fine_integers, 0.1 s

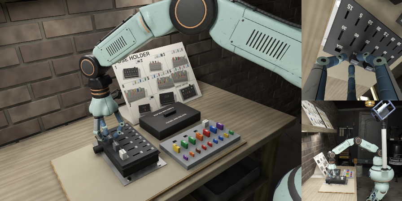R 512 365 91, -7 0 -100, -100 -7 7, 29, tips 0 -22 146, 19 11 146, -20 11 146. Base. Camera -175 546 555, 80 -41 -44, -48 -87 -6
51150,36542,9098,22616,-21151,-795,2885,0,-2219,14638,1937,1117,14605,-1989,1100,14599,0,0,0

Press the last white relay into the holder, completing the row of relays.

50898,35553,11007,22298,-21502,-804,2874,0,-2158,14599,1930,1136,14601,-1963,1142,14700,-3,-8,0
